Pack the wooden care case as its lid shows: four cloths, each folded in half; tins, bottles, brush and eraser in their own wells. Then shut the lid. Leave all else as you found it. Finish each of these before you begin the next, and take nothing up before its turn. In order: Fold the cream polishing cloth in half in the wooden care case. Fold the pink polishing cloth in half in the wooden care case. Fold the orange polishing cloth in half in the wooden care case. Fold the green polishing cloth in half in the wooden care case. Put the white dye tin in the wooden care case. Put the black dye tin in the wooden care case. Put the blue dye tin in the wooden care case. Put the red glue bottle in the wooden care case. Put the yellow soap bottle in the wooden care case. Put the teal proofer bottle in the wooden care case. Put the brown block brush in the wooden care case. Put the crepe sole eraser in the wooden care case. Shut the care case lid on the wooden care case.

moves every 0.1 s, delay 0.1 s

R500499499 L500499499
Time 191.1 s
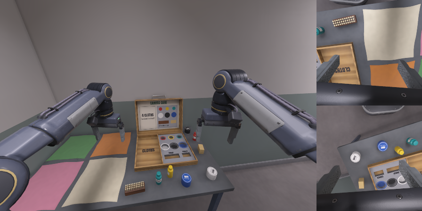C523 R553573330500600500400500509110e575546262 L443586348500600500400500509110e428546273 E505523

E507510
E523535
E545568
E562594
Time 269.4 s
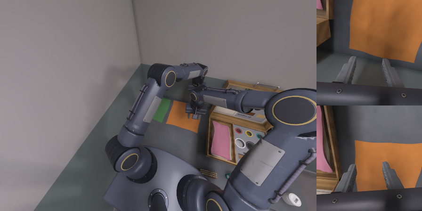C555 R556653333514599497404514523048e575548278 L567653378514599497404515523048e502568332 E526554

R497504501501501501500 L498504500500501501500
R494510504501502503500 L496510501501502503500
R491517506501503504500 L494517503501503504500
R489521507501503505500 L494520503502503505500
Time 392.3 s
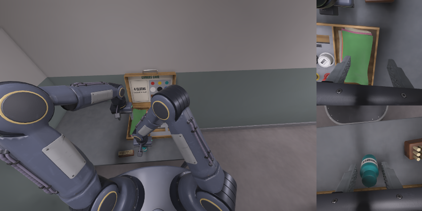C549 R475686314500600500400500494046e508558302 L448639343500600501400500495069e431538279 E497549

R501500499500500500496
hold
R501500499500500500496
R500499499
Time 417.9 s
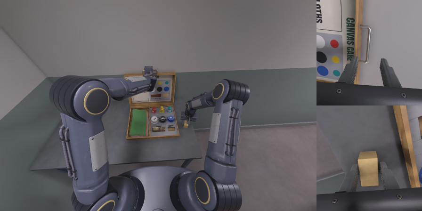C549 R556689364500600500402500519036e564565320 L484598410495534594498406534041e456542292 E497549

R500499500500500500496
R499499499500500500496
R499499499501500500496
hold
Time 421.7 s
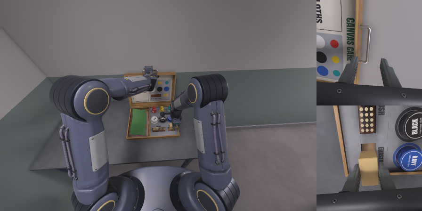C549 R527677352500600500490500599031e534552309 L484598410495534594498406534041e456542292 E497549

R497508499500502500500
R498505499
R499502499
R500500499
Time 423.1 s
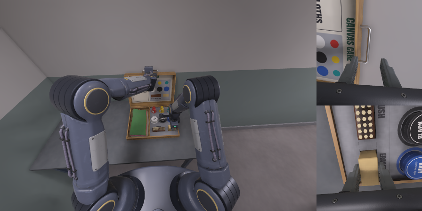C549 R525683352500600500493500600031e532556313 L484598410495534594498406534041e456542292 E497549

R500505499
R500505499
R499505499
R499505499
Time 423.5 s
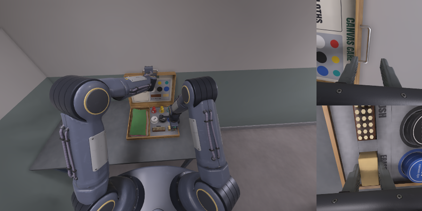C549 R525686352500600500493500600031e532558314 L484598410495534594498406534041e456542292 E497549

R500503499
R500499499
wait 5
R500499499500500500513
hold
hold
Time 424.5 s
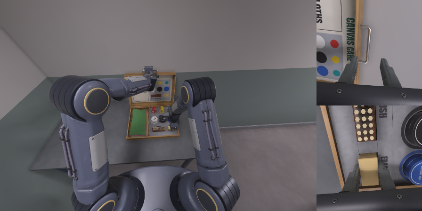C549 R525687352500600500493500600031e532559315 L484598410495534594498406534041e456542292 E497549

hold
hold
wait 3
R500496500
R500491499
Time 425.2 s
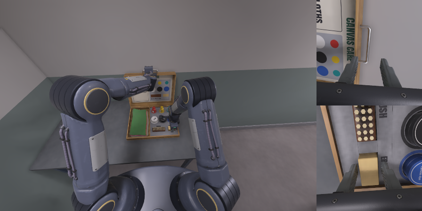C549 R525687352500600500493500600044e532559315 L484598410495534594498406534041e456542292 E497549

R500486499
R500483498
R500480499501500499500
R500479499
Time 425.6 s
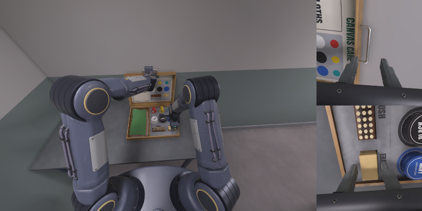C549 R525682352500600500493500600044e533556312 L484598410495534594498406534041e456542292 E497549

R502479499500499500500
R504481498500497500505
R508481497500493500500
R510482494500490500510
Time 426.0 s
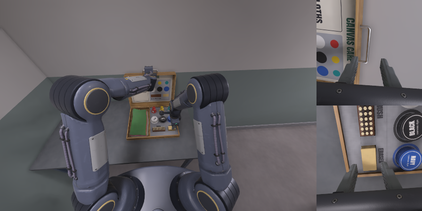C549 R526673351500600501491499600044e534550307 L484598410495534594498406534041e456542292 E497549

R514483493500487500500
R516484493500485500509
R517484493500483500500
R518484492500482499506
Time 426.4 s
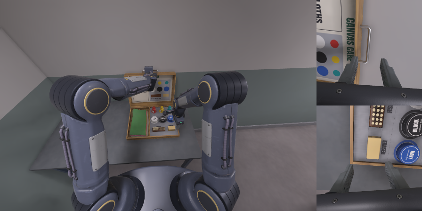C549 R531666349500600501474499596060e541545302 L484598410495534594498406534041e456542292 E497549

R518485491500482499500
R519485491500482500505
R518485492500483500500
R517486492499484500504
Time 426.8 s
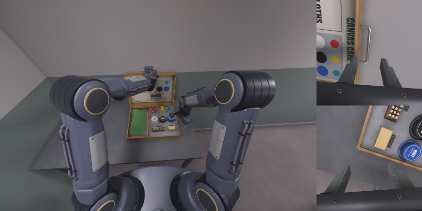C549 R539660346500600501450499586071e550541296 L484598410495534594498406534041e456542292 E497549

R515487492499485499500
R515487492500486499504
R514487492500486500500
R514487492500486500504
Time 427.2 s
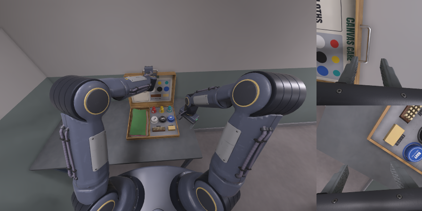C549 R546655343500600501432500573079e557539290 L484598410495534594498406534041e456542292 E497549

R514487493500486500500
R514487493500486500504
R514488492500486500500
R514488491500486499504
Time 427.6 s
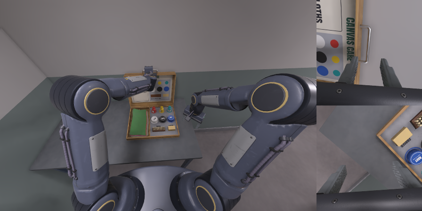C549 R552650341500600501418499557087e563537284 L484598410495534594498406534041e456542292 E497549

R513488492500487499500
R514488492500486500504
R514489492500486500500
R514489492500486500504
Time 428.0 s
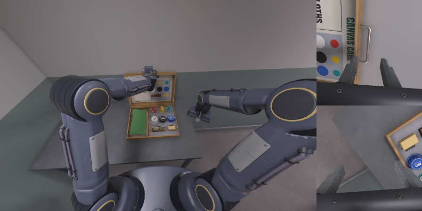C549 R558645338500600501408500540095e568536278 L484598410495534594498406534041e456542292 E497549

R513489491500486500500
R514489491500486500503
R514490491499487499500
R514490492500487499504
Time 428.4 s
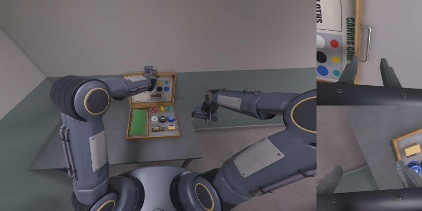C549 R564640334500600501402499520102e572535271 L484598410495534594498406534041e456542292 E497549

R513491491500486500500
R513491491500486500503
R513492491500487500500
R511493493500489499500
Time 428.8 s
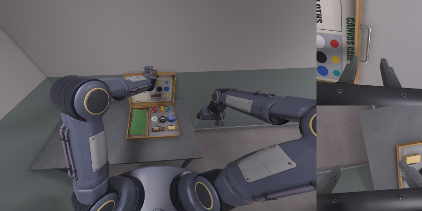C549 R570637331500600501400500500109e574535265 L484598410495534594498406534041e456542292 E497549

R508495494500491499500
R505496495500494500500
R503497496500497500500
hold
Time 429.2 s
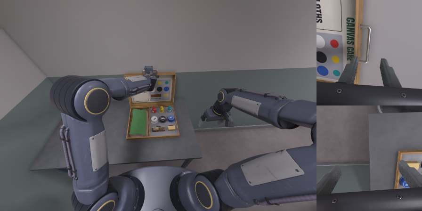C549 R573635329500600501401500486109e575535262 L484598410495534594498406534041e456542292 E497549

hold
hold
L499500502500500500497
L499502506500500500494
L498504510
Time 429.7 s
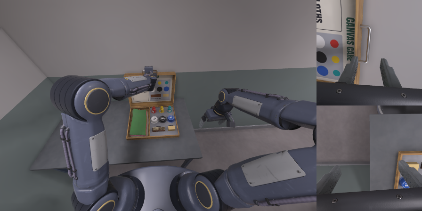C549 R574634329500600501401500485109e576535261 L484598411495534594498406534041e456543293 E497549

L498505513500500500495
L498506516
L499506517500500499495
L498506517
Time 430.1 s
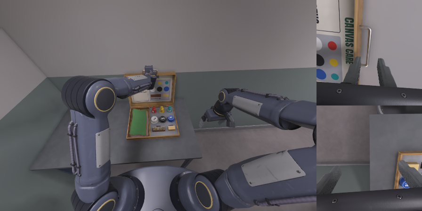C549 R574634329500600501401500486109e576535261 L483601416494534594498406534030e457546297 E497549

L498506518501500500497
L498506516
L499506515500500500500
L499504511
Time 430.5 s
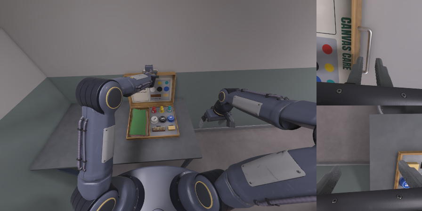C549 R574634329500600501401500486109e575535261 L483604424494534594498406534022e459551303 E497549

L499502508
L498500503
L499500500500500499497
hold
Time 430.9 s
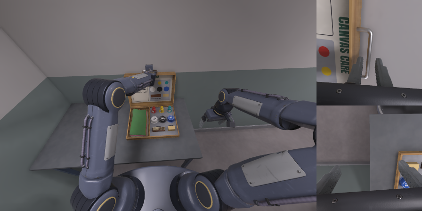C549 R574634329500600501401500486109e576535261 L483605428495534594498406534022e460553306 E497549

hold
hold
hold
hold
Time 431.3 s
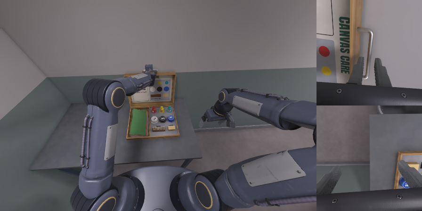C549 R574634329500600501401500486109e576535261 L483605428495534594497406534019e460554306 E497549

hold
hold
hold
L499498498
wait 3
L499500500
L499500501
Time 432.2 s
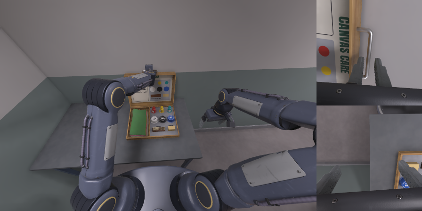C549 R574634329500600501401500486109e575535261 L483605428495534594497406534019e460553306 E497549

L499501503
L499501504
L498501504
L498501504
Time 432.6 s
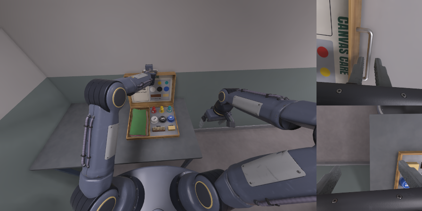C549 R574634329500600501401500486109e575535261 L483606430495534594497406534019e460554307 E497549

L499501504
L499502504
L499501504
L499501504
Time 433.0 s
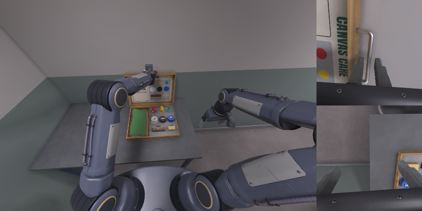C549 R574634329500600501401500486109e575535261 L482607432495535594497406534019e460556308 E497549

L500501504
L499501504
L499500505501499501500
L498501504
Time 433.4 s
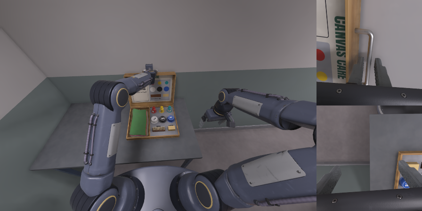C549 R574634329500600501401500486109e575535261 L483607434495534594497406534019e460558310 E497549

L499501503500500500500
L499500502
hold
hold
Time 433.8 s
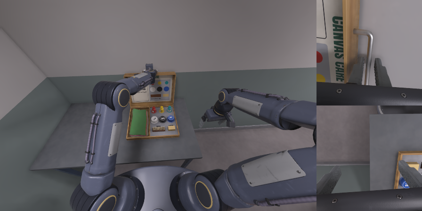C549 R574634329500600501401500486109e576535261 L483608436494534594497406534019e461560312 E497549

hold
L499499499500500500496
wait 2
L499499498501500500496
hold
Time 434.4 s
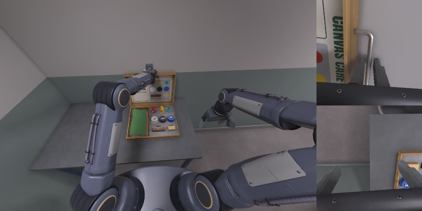C549 R574634329500600501401500486109e576535261 L483608436494534594497406534015e461560312 E497549

L499499499500500500497
hold
L499498499500500500497
hold
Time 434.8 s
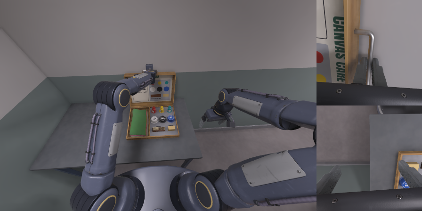C549 R574634329500600501401500486109e576535261 L483608436494534594498406534009e461560312 E497549

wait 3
L499497498
L499497496500500499500
L499496493
L499496492499499499500
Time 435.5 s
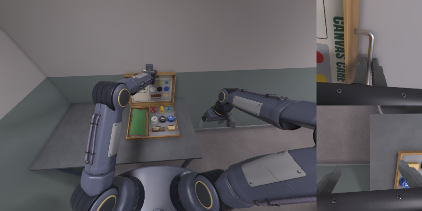C549 R574634329500600501401500486109e575535261 L483608435494535594498406535009e461560311 E497549

L499496492
L499496493
L499496493500500499500
L499497494
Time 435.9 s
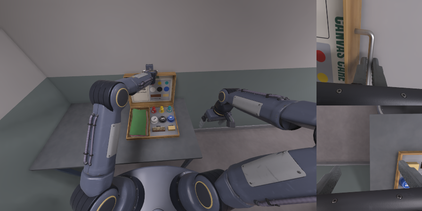C549 R574634328500600501401500486109e575535261 L483607433494536593498407536009e461558309 E497549

L499497496
L499498498500500499500
hold
hold
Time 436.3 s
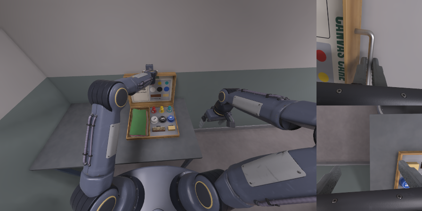C549 R574634329500600501401500486109e575535261 L483607432494536593498407536009e460557309 E497549

L499497495500500499500
L499496491499500499500
L499495486498500498500
L500494483498499498500
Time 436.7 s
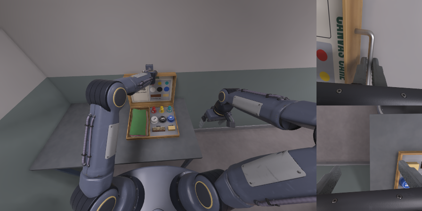C549 R574634328500600501401500486109e575535261 L483607430494537593498407537009e460556308 E497549

L500493479498499499500
L500493476497500499500
L500494473496500498500
L500494471496500498500
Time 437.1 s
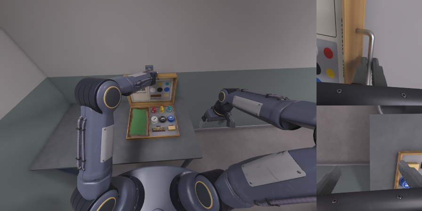C549 R574634328500600501401500486109e575535261 L483605421494542591497409542009e458550302 E497549

L501495470496500498500
L501496470497500499500
L501497470497499499500
L501498470496499498500
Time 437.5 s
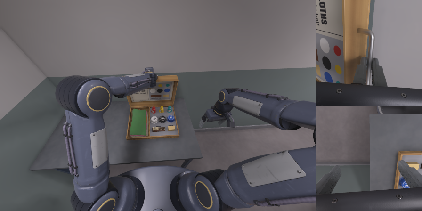C549 R574634328500600501401500486109e575535261 L484605409494547588497412547009e454545295 E497549

L501499470496500498500
L501500469496500498500
L501502470496500499500
L501503470496500499500
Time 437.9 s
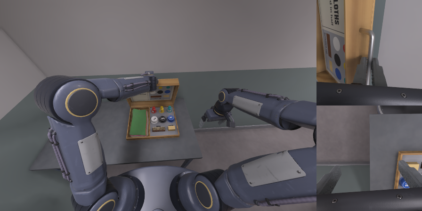C549 R574634329500600501401500486109e575535261 L485606398494553585496415553009e451540289 E497549

L501504470496500499500
L501505471496499498500
L501507471496499498500
L501508471496500499500
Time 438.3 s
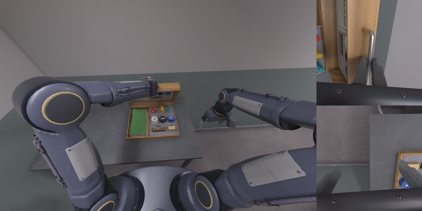C549 R574634329500600501401500486109e575535261 L486608386495558581496419558009e448537283 E497549

L501510472496500499500
L501511473496500498500
L501513472495499498500
L501514474495499499500
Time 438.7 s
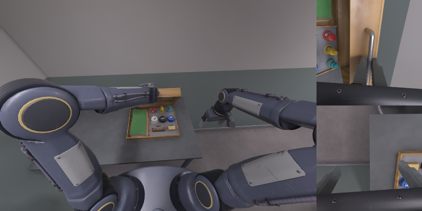C549 R574634329500600501401500486109e576535261 L487613375495562578495422562009e446535279 E497549

L501515475495500499500
L501516475495500498500
L501517476495500498500
L501518477495500499500
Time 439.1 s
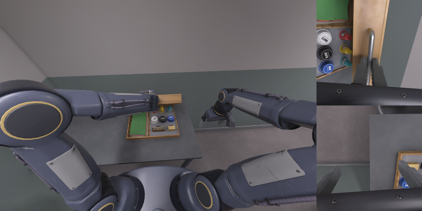C549 R574635329500600501401500486109e575535262 L487619365496568574495426567009e445534276 E497549

L501518477495500499500
L501519477495499499500
L501520478496499499500
L501521478496500499500
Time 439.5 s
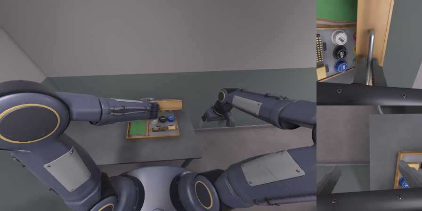C549 R574635329500600501401500486109e575535262 L488626356496572569494431572009e445534275 E497549

L501521480495500499500
L501521481495500499500
L501522481495500499500
L502522482495500499500
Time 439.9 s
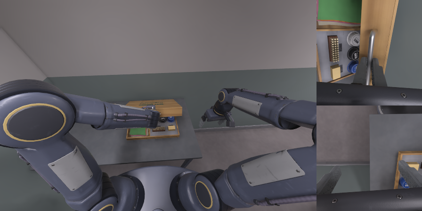C549 R574634329500600501401500486109e575535262 L489636347496577564494436576009e447534276 E497549

L502522483496500499500
L502524483496500499500
L502524484495500499500
L502524485495500499500
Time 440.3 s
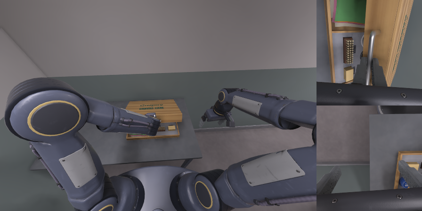C549 R574634329500600501401500486109e576535262 L489645341497580559494440580009e452535279 E497549

L502524486496500499500
L502525486496500499500
L502525487495500500500
L502525489495500500500
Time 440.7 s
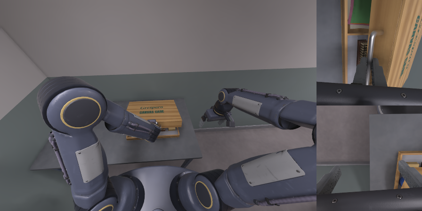C549 R574634329500600501401500486109e576535262 L490656335497584554493446584009e458538283 E497549

L502525490496500499500
L502523491496501499500
L502521493496501499500
L502518494497500499500
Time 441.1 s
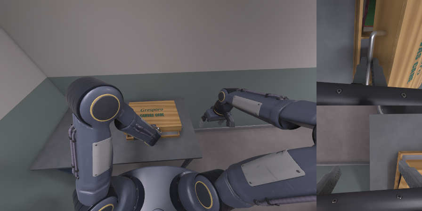C549 R574634329500600501401500486109e576535262 L490667331497587549493451587009e464542290 E497549

L502515495498500500500
L502512496498500500500
L502509497
L502506498499501499500
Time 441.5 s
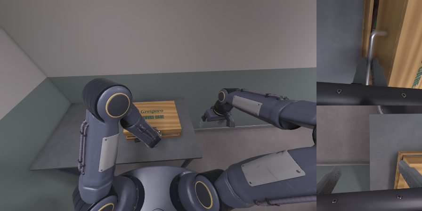C549 R574634329500600501401500486109e576535261 L490673330497589546493454589009e468547295 E497549

hold
hold
hold
L501500499
L500502499499501500500
